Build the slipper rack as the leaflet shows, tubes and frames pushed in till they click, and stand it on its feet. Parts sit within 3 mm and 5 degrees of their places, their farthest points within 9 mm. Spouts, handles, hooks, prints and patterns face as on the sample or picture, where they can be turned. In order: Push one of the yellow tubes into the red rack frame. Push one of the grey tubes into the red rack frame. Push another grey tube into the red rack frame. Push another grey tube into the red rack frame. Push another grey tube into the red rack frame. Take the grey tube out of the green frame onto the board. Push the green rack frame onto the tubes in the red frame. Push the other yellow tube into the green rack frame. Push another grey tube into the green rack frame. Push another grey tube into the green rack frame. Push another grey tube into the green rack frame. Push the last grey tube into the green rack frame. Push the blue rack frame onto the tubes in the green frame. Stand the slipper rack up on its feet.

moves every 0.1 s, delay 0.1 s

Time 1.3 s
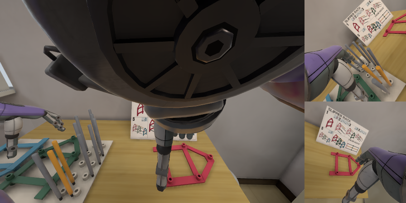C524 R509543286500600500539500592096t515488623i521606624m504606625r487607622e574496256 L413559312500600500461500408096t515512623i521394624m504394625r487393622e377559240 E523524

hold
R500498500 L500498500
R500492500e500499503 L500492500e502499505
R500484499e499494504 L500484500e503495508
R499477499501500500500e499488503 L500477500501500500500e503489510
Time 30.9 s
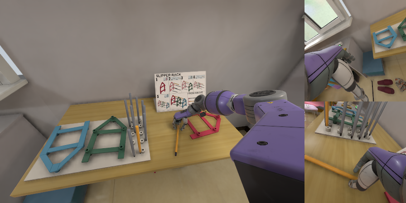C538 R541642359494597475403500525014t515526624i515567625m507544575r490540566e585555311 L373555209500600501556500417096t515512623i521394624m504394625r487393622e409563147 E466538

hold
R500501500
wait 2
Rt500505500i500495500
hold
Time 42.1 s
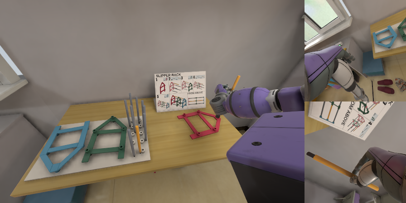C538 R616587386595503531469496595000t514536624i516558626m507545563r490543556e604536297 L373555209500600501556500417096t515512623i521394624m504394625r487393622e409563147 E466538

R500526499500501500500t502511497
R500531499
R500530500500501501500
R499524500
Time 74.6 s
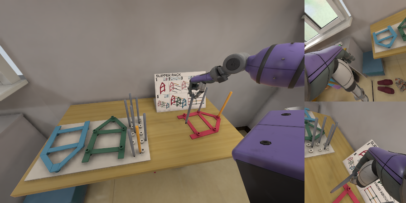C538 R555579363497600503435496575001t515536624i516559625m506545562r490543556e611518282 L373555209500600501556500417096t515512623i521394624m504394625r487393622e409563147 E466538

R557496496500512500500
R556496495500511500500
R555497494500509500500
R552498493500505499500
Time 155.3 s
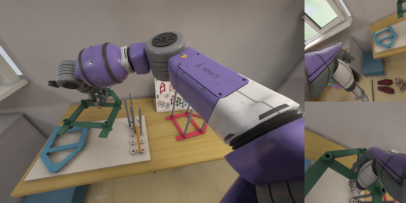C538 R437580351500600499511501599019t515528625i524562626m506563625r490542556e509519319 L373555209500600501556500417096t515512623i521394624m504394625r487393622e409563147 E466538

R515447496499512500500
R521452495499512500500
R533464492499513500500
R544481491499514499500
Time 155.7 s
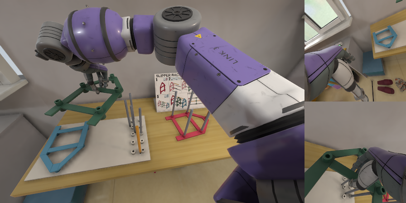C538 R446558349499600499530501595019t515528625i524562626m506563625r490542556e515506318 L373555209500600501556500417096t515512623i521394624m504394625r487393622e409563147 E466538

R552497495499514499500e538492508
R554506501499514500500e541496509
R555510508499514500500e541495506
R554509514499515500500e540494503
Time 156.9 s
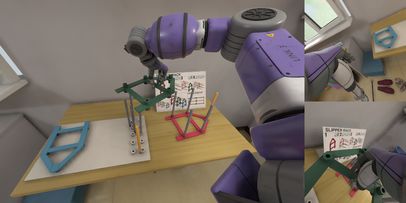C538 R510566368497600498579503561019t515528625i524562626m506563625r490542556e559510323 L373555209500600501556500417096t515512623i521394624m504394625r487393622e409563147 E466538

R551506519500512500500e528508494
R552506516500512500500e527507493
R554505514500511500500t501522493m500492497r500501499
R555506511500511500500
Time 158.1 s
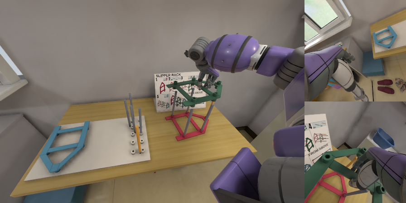C538 R570576376496600498596504529019t514529625i524562626m507563625r490543555e592524309 L373555209500600501556500417096t515512623i521394624m504394625r487393622e409563147 E466538

R502507500
R500502500
hold
Rt503522493
R500499500500500501500
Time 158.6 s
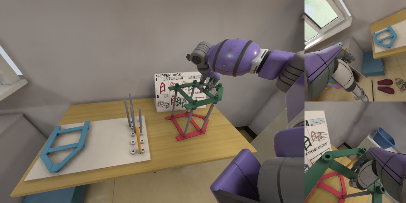C538 R571579376497600499596504529019t514529625i524562626m507563625r490543555e593526308 L373555209500600501556500417096t515512623i521394624m504394625r487393622e409563147 E466538

R500500500500501501500
R500502500501502502500
R500503500501502502500
R501503500501502502500
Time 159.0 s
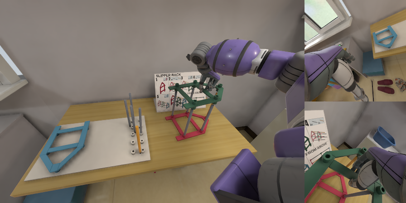C538 R571579376495600499596505528019t515528625i524562626m507563625r490543555e593526308 L373555209500600501556500417096t515512623i521394624m504394625r487393622e409563147 E466538

R501503500
R500504500500501501500
R499505500
R500505500
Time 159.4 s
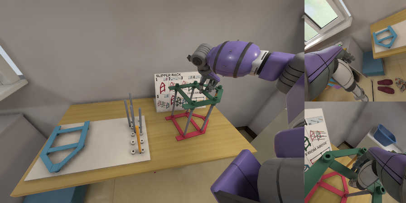C538 R571581376494600500596506526019t515528625i524562626m507563625r490543555e594526308 L373555209500600501556500417096t515512623i521394624m504394625r487393622e409563147 E466538

R500505500
R500505500
R500505500
R500506500
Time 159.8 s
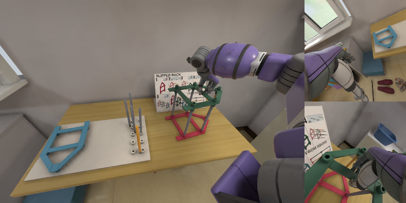C538 R571584376494600500596506526019t515528625i524562626m507563625r490543555e593527308 L373555209500600501556500417096t515512623i521394624m504394625r487393622e409563147 E466538

R500506499
R500505499
hold
R500500500
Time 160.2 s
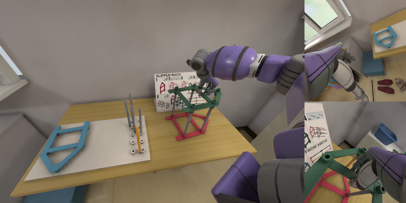C538 R571586376494600500596506526019t515529625i524562626m507563625r490543555e593527308 L373555209500600501556500417096t515512623i521394624m504394625r487393622e409563147 E466538

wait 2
R500501500t502511497i499495498m499496498
Rt500499500i500499500m500499500
Ri500501500m500501500
Rt500499500i500502500m500502500
Rt500499500i500502500m500502500
Rt500498500i500503500m500503500
Rt500496500i500505500m500505500r500498504
Rt500497500r500497506
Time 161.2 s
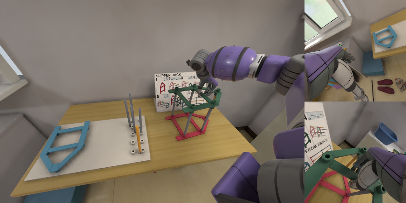C538 R571586376493600500596506526028t515525625i524567626m506568625r490543556e593527308 L373555209500600501556500417096t515512623i521394624m504394625r487393622e409563147 E466538

Rt500499500r500498508
hold
R500497500r500500504
R500492500
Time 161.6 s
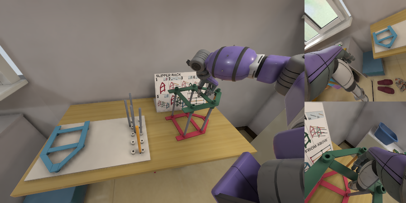C538 R571586376493600500596506526031t515523625i524570626m506570625r490540564e593527308 L373555209500600501556500417096t515512623i521394624m504394625r487393622e409563147 E466538

R496488499500500498500r500500502
R489489497500500495500
R484493497500499495500e491491508
R484497497500500496500
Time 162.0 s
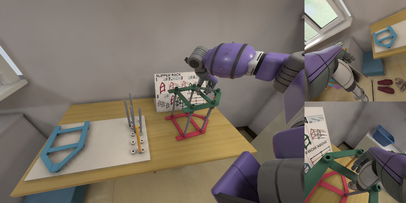C538 R569582376497600500596502526031t515523625i524570626m506570625r490540566e592526309 L373555209500600501556500417096t515512623i521394624m504394625r487393622e409563147 E466538

R489499497
hold
hold
hold
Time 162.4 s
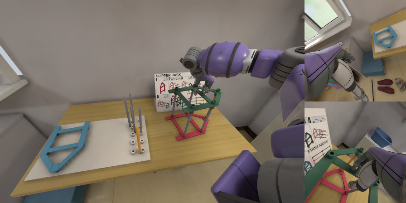C538 R565582375500600500597500526031t515523625i524570626m506570625r490540566e589524311 L373555209500600501556500417096t515512623i521394624m504394625r487393622e409563147 E466538

hold
R500502500
R500504501500499500500
R500505501
R500506500
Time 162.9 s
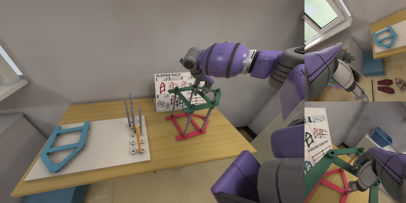C538 R565583375500600500596500527031t515523625i524569625m506570625r490540566e589525311 L373555209500600501556500417096t515512623i521394624m504394625r487393622e409563147 E466538

R499508500499500500500
R499510500
R499512500
R499514500
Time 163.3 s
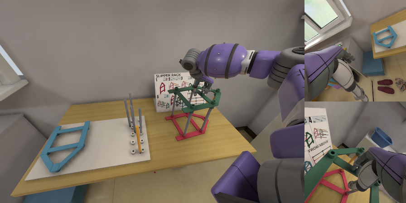C538 R565583375501600501596499526031t515523625i524570625m506570625r490540566e589525312 L373555209500600501556501417096t515512623i521394624m504394625r487393622e409563147 E466538

R499516499m500499501
R499518499m500499501
R499520499
R500502502499500501500
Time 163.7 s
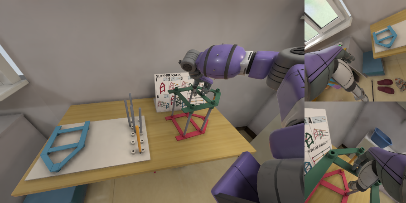C538 R565584376502600502596497526032t515523625i524570625m506571625r490540566e588525313 L373556209500600501556501417096t515512623i521394624m504394625r487393622e409563148 E466538

R500501501498500502500
Rm500498501
R500502499
hold
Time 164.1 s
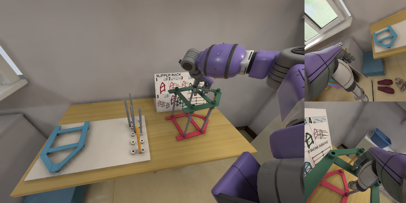C538 R565583375502600501596498526031t515523625i524570626m506570626r490540566e589525312 L373555209500600501556500417096t515512623i521394624m504394625r487393622e409563147 E466538

hold
R500498499499500502500
R500493498
R500485499
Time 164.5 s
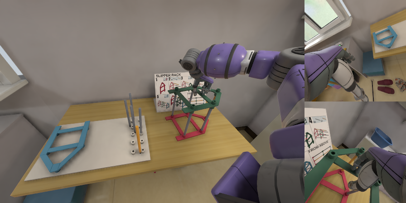C538 R565583375501600500596499526031t515523625i524570626m507569626r490540566e589525312 L373555209500600501556500417096t515512623i521394624m504394625r487393622e409563147 E466538

R500480500m500501499
R500482500 L500501500
R500488500
R500495500
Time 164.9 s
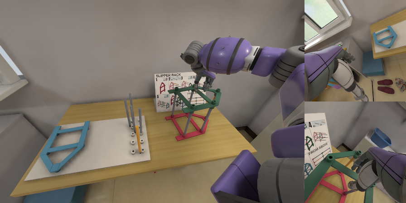C538 R565576375500600500596500526031t515523625i524570626m506570625r490540566e590524311 L373555209500600501556500417096t515512623i521394624m504394625r487393622e409563147 E466538

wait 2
R500500500
Rt500497500i499505501m499496498
Rt500486501i497517502m499483487
Rt501475501i497528501m499474467
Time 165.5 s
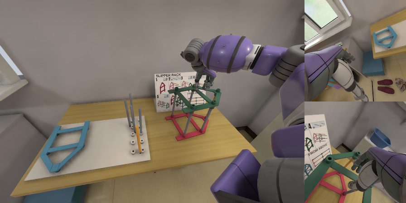C538 R565575375500600500596500526033t514522625i523573626m506567624r490540566e590524311 L373555209500600501556500417096t515512623i521394624m504394625r487393622e409563147 E466538

Rt501471499i494528498m500481462
Rt500477497i494518496m501492469
Rt500488497m501499481
hold
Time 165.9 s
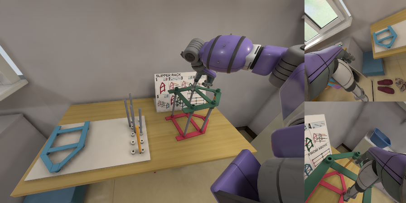C538 R565575375500600500596500526065t515493625i518602625m506544584r490540566e590524311 L373555209500600501556500417096t515512623i521394624m504394625r487393622e409563147 E466538

hold
R500494500t500506501i499498501m500500498
R498488499500499500500t500512501i499492501
R490486496500497500500t500516501i500489501
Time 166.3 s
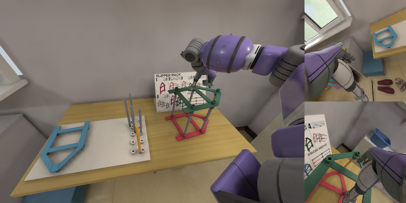C538 R565573375500600500596500526067t515492624i515604624m506544575r490540566e590523311 L373555209500600501556500417096t515512623i521394624m504394625r487393622e409563147 E466538

R479489491500493500500t500513500i500487500
R468497486500489500500t500512500i500487500e495494501
R462504483500485499500t500514500i500487500
R461508483500482499500t500515500i500487500
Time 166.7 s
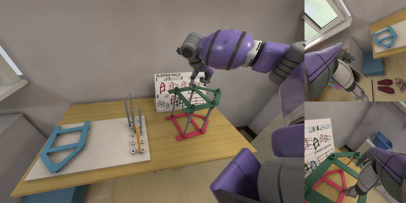C538 R555570370500600500593500538041t515509624i515587625m506544574r490540566e588521312 L373555209500600501556500417096t515512623i521394624m504394625r487393622e409563147 E466538

R463510483500481500500t500512500i500488500
R465508483500480501500t500509500i500488500
R467506483500480500500t500508500i500489500
R469503483500481500500t500502499i500496499e496496501
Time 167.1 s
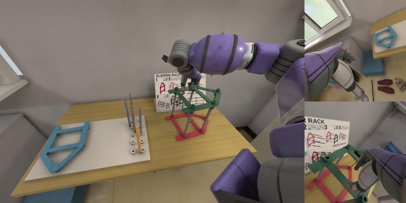C538 R540574363501600501578499562019t515524624i515571625m506544574r490540566e586521313 L373555209500600501556500417096t515512623i521394624m504394625r487393622e409563147 E466538

R471501483500481500500t500499500i500499500e496494501
R471499482500480500500t500499500i500499500
R473499482500481500500t501507499i501493499m500500499r500500499
R474496482500481501500t500501500i500499500m500500501r500499500
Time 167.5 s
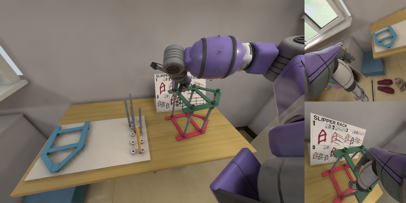C538 R527574356501600502558498581016t515525624i515568625m506544574r490540566e584520314 L373556209500600501556500417096t515512623i521394624m504394625r487393622e409563147 E466538

R474495481500481500500t500502500i500499500m500500501
R475495480500480500500t500507498i500493498m500500499r500500499
R475496480500481500500t500501500i499500500m500499500r500501500
R474497479500480500500t501507499i501494499m500500498r500501499e495494502
